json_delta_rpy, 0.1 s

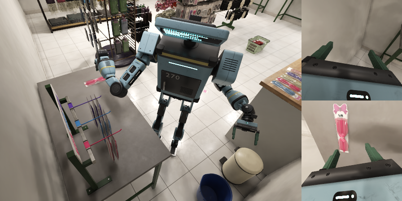R 71 -652 144, -6 -29 -95, 34 89 -29, 79. L 277 482 141, 96 -2 -28, -8 -98 -19, 110. Base. Camera 939 67 996, -64 -20 -74, -35 94 5

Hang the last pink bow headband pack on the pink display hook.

{"right": {"position": {"x": -15.6, "y": -8.4, "z": -9.3}, "rotation": {"roll": 2.0, "pitch": -2.9, "yaw": -2.0}}}
